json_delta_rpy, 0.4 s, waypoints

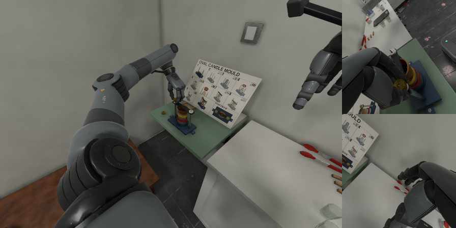R 501 69 394, 0 0 -100, 100 0 0, 96, tips 17 -13 122, 29 106 123, 6 107 125, -18 107 121. L 515 525 150, 0 0 -100, -9 100 0, 18, tips 17 -29 123, 25 -64 124, 6 -63 125, -14 -43 56. Camera 106 66 542, 49 60 -63, 77 -64 0

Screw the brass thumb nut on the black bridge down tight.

{"right": {"position": {"x": -0.4, "y": -0.7, "z": -0.1}}, "left": {"position": {"x": 0.1, "y": 0.3, "z": 1.7}, "rotation": {"roll": 0.3, "pitch": 0.0, "yaw": 0.3}, "grip": 0.20, "thumb": {"thumb_x": 0.0, "thumb_y": 1.1, "thumb_z": 0.1}, "index": {"index_x": 0.0, "index_y": -1.0, "index_z": 0.0}, "middle": {"middle_x": 0.0, "middle_y": -1.0, "middle_z": 0.0}, "ring": {"ring_x": 0.2, "ring_y": -0.1, "ring_z": 0.0}}}
